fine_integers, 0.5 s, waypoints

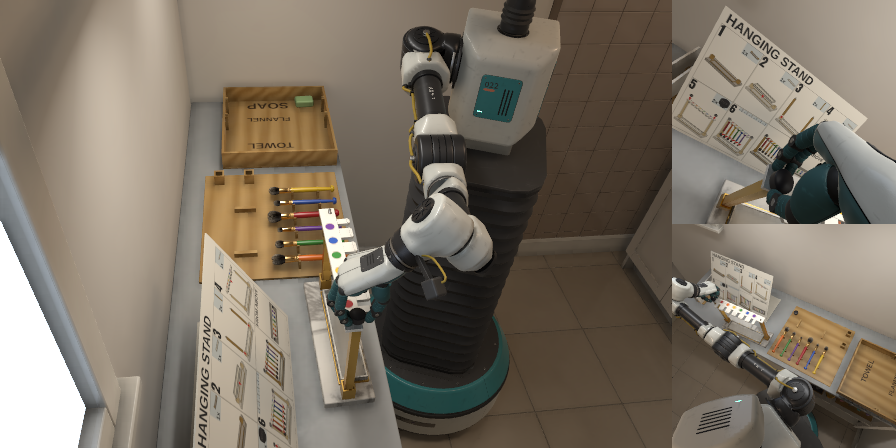R 676 -174 259, 0 1 -100, 28 -96 -1, 20, tips 16 29 124, 24 63 125, 6 65 126, -10 41 58, -21 40 53. Base. Camera 1276 -101 1016, -72 -15 -68, -25 97 6
67632,-17383,25932,-31056,-4363,-29,1997,1575,2888,12365,2394,6259,12502,593,6511,12557,-969,4063,5776,-2119,3953,5273,0,0,0

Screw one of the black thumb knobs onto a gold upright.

67364,-17421,26001,-30367,-8045,45,2387,1561,2678,12366,2392,6459,12503,607,6757,12575,-969,3963,5876,-2119,3953,5373,7,6,4
